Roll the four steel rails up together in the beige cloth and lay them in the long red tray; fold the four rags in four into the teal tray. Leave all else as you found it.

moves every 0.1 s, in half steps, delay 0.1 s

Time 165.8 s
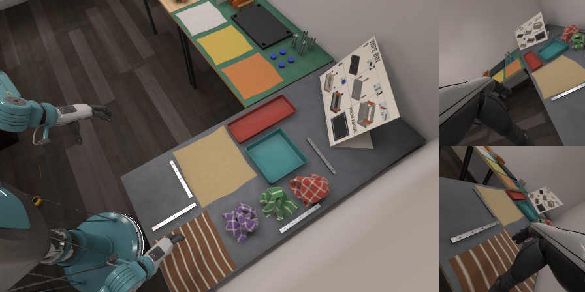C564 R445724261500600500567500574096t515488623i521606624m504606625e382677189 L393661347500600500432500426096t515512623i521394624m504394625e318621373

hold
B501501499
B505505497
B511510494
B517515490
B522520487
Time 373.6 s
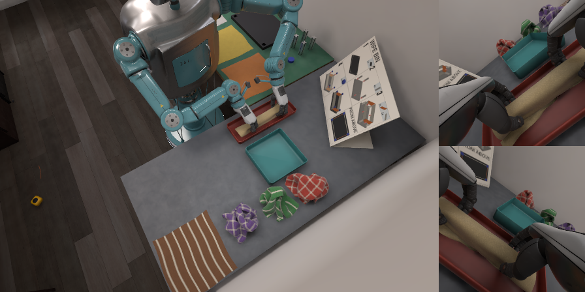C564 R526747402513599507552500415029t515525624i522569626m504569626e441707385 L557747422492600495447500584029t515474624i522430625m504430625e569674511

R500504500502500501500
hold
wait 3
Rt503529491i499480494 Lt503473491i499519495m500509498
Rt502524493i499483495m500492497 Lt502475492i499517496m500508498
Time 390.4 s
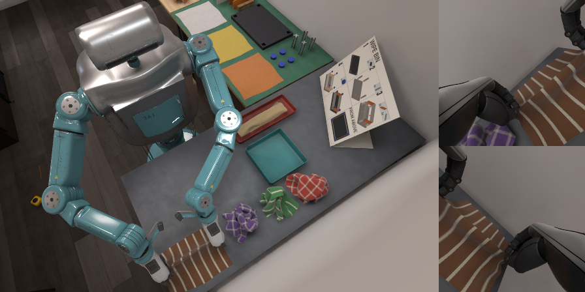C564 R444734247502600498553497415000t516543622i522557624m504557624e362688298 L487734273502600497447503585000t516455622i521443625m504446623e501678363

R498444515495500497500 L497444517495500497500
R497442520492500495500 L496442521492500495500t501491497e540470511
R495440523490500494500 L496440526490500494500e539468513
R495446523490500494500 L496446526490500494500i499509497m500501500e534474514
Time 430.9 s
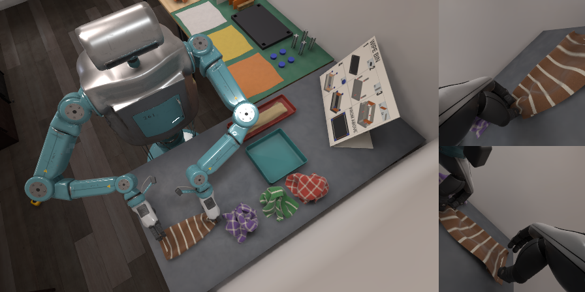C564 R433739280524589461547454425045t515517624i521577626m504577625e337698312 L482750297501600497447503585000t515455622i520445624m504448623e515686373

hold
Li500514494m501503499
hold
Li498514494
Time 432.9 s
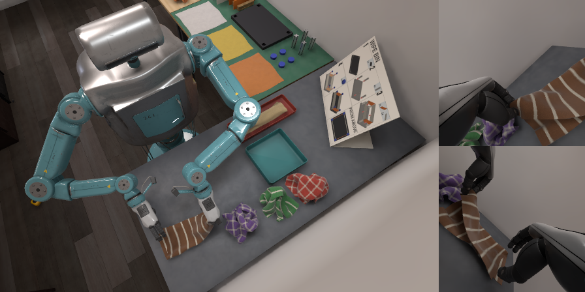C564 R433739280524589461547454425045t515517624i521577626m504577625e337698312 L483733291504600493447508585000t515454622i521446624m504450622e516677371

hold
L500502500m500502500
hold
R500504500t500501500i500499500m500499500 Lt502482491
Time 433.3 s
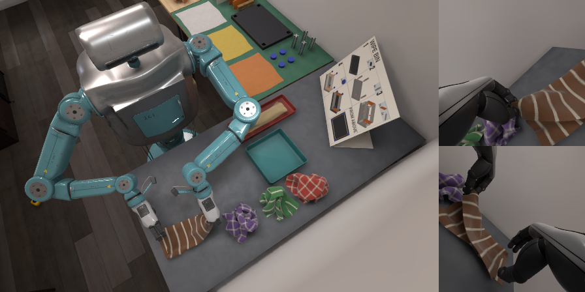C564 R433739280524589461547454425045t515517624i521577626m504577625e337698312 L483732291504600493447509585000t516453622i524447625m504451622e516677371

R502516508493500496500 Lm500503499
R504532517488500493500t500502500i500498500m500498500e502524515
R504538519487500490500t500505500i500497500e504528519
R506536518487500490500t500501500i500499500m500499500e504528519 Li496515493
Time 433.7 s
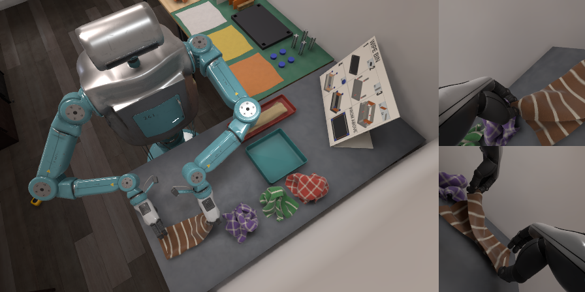C564 R434743282527586456545449427042t515518624i521575626m504575625e337701314 L483733291504600493447509585000t516453622i524447625m504452622e516677371

R506526509490500494500 L500500500
R507516497 Li495514494
R506508490498500499500 Li493512495
R508506486 Lt500481491
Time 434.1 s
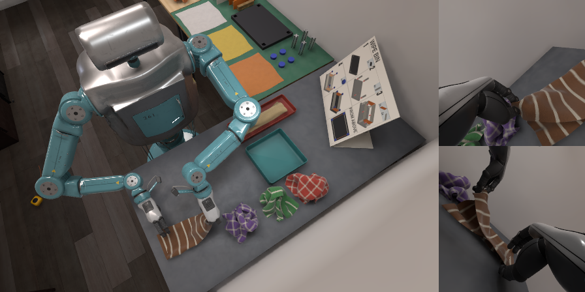C564 R435747283531582451543442431038t515522624i521574626m504575625e338705317 L483732291504600492447509585000t516453622i525448625m504453622e516677371

R510504485t500496501 Li495514493
R510504485
R508504484t500495501 Li497515493
R508506484
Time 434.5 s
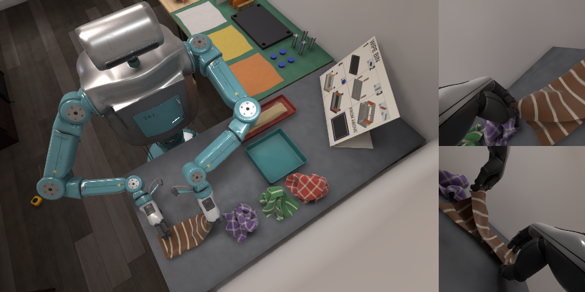C564 R437747280531582451543442431038t515521624i521574626m504575625e340706316 L483732291504600492447509585000t514453622i521447625m504452622e516677371

R508506484t500495501
R507506485t500494501
R506506490t500494500
hold
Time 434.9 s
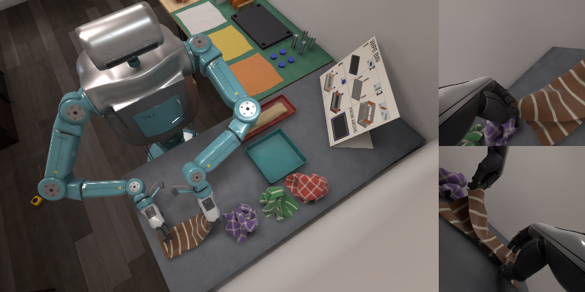C564 R439747278531582451543442431039t515521624i521574626m504575625e341706315 L483732291504600492447509585000t514453622i521447625m504452622e516677371

Rt500494500
hold
Rt500494501
R499508497502500501500t500496501i500499500
R501508494512500507500t500497501
R504508490521500515500t500498501
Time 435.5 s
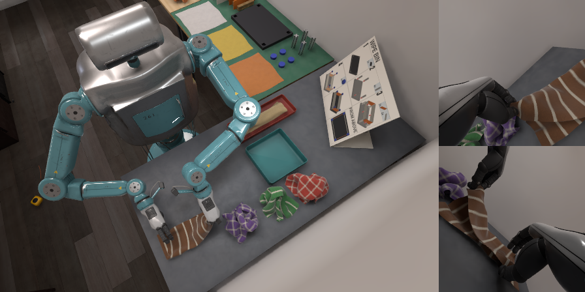C564 R439747277530583453544444430039t515521624i521574626m504575625e342705314 L483732291504600492447509585000t514453622i521447625m504452622e516677371

R504506490524500518500m500499500
R504506490527500517500t500498500i500499500m500499500
R503504492527500517500m500499500
R503502495524500515500t499501500i500498500m500497500e519478477
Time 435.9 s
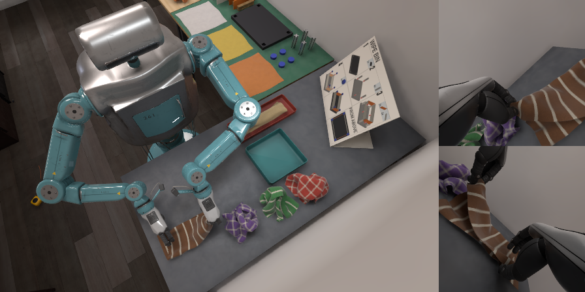C564 R439748276520593469549464421037t516522624i521573626m504574625e345701310 L483733291504600493447509585000t514453622i521447625m504452622e516677371

R501500498515500510500t500502500i500498500m500499500
Rt500508499i500495499m500498499
R499498502t501517497i500489498m500495499
R498500503t499500500i500498500m500498500
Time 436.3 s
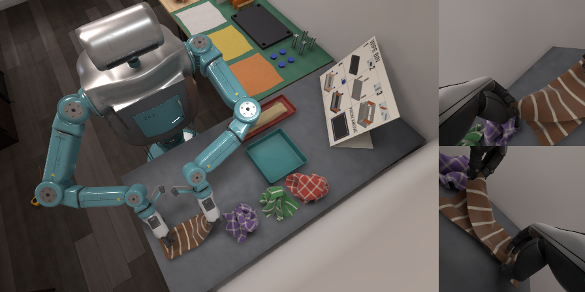C564 R439748276514597478551474418030t516525624i521569625m504572625e347699308 L483732291504600493447509585000t514453622i521447625m504452622e516677371

Rt499499501i500499501m500496501
R498500503t499498502i500499501m500497501
Rm500496500
R498500503t500502500m500499500
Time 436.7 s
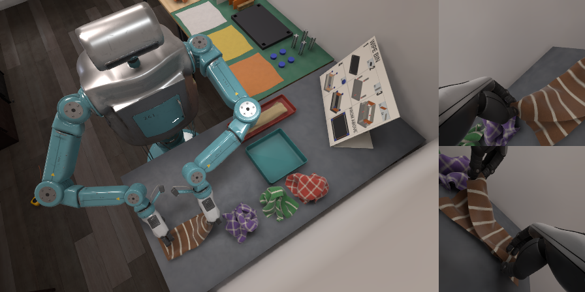C564 R439748277514597478551474418024t515527624i521566626m504568625e346699308 L483732291504600493447509585000t514453622i521447625m504452622e516677371

Rt501511497i500492498m500495499
R498500503t500505500i500495500m500495500
R498500503
Rt500500501i500498501m500496500
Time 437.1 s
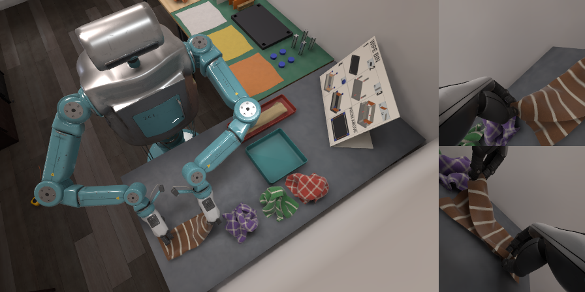C564 R439748277514597478551474418011t515535623i521559624m504563625e346699308 L483732291504600493447509585000t514453622i521447625m504452622e516677371

R499500502t500502500m500495500
R498500503t501508497i500494498m500497499
R498500503t502518494i499488496m500495498
R498502503t503525489i499484493m500493496
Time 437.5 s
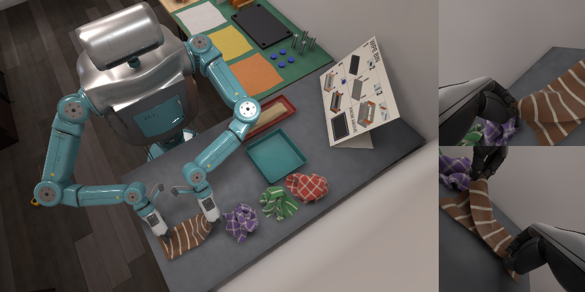C564 R438748278514597478551474418005t515537624i521557625m504558625e345699308 L483733291504600493447509585000t514453622i521447625m504452622e516677371

Rt502521491
hold
hold
Rt502519491i498486494
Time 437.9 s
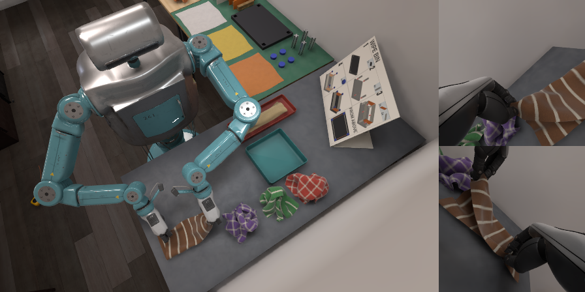C564 R438749278514597478551474418000t515543622i521555625m504554623e345699309 L483733291504600493447509585000t514453622i521447625m504452622e516677371

Rm501496499
hold
Ri499485494
Rt503520491
hold
R501498498i499485493m500496498
R500488496503500502500 L500498500
R499478490507500504500 L500494500
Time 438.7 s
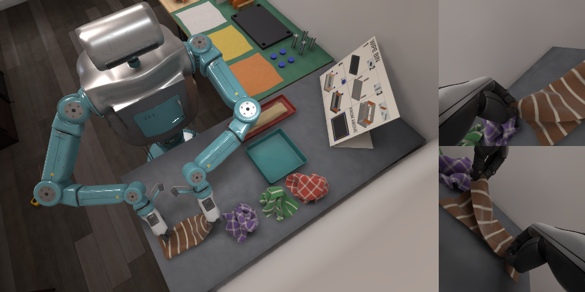C564 R438748278514597478551474418000t515543622i520555625m505553623e345699309 L483733291504600493447509585000t514453622i521447625m504452622e516677371

R501472484507500504500i500484493 L500492500
R502470482507500504500 L500494500
R502466478507500504500 L500494500
R505462473507500504500 L500494500498500499500
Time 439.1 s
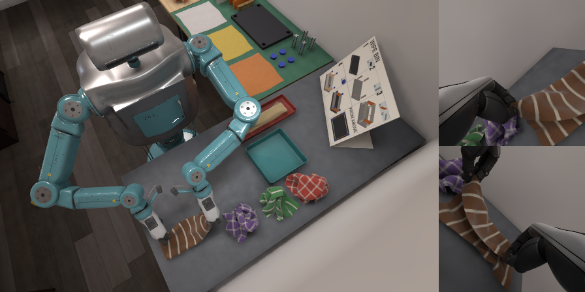C564 R438742275511598483552480417000t514543622i518555625m505553623e346696306 L483731291504600493447509585000t514453622i521447625m504452622e516676371

R505460470507500504500 L500492500e501490498
R505460470507500504500 L500492500
R505458470507500504500 L499490502498500499500
R504458474505500503500 L499486502
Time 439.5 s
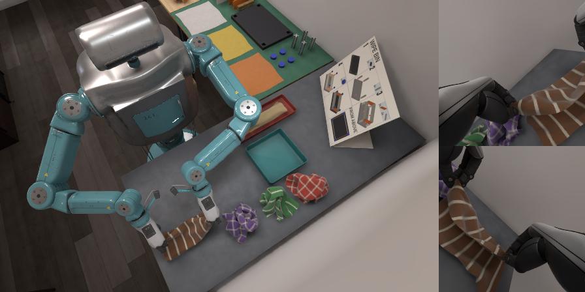C564 R439734269508599488552486416000t514543622i518555625m505553623e348691303 L483729291505600492447510585000t514453622i521447625m504452622e516675371

R502452482e506472487 L498474503498500499500
R499446490 L496462507497500498500
R497440498497500498500 L495450508495500497500
R495438504495500497500 L494442510495500497500
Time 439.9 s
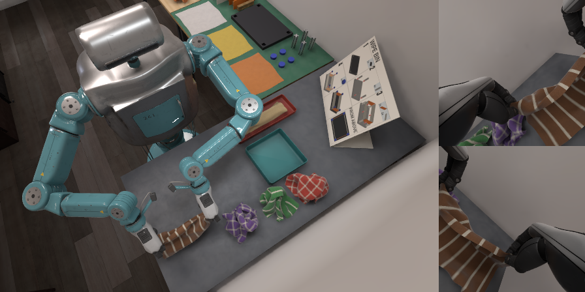C564 R439721266508599489553487416000t514543622i518555625m505553623e349684300 L482721292507599489448513584000t514453622i521447625m504452622e518671371

R493440507494500499500 L493438512495500497500e507464500
R492440509495500497500 L492440514495500497500
R490444515497500498500 L489442517
R486446519497500498500 L486446522498500496500
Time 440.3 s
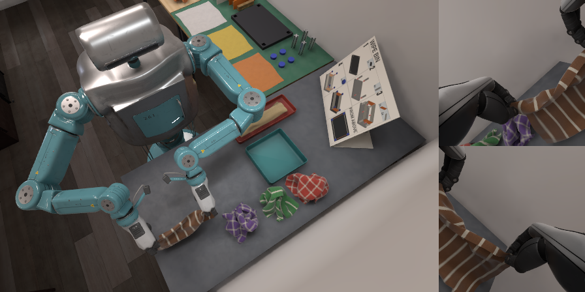C564 R438710267509599486552483416000t514543622i518555625m505553623e348681299 L481710294509599485448517584000t514453622i521447625m504452622e519666371

R484450523 L484450525498500496500
R483452527498500499500e487474499 L481452526497500498500
R483454527497500498500 L483452527
R484456525 L484456525498498499500i498516493
